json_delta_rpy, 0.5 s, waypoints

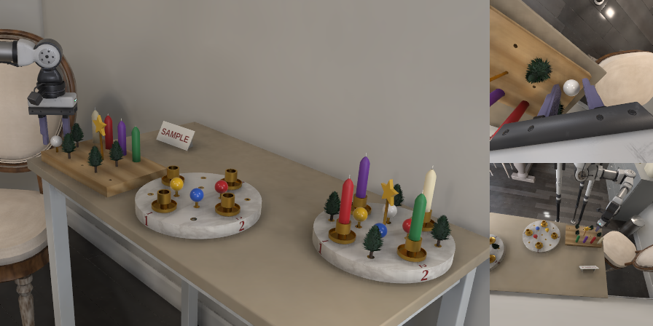R 597 150 61, 1 -1 -100, -65 76 -1, 42. Base. Camera -251 -1058 575, 76 54 -37, 59 -80 5

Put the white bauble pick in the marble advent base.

{"arm": {"rotation": {"roll": 0.2, "pitch": 0.1, "yaw": 0.3}, "grip": 0.00}, "base": {"forward": 0.6, "left": -0.2, "turn_left": 0.0}}
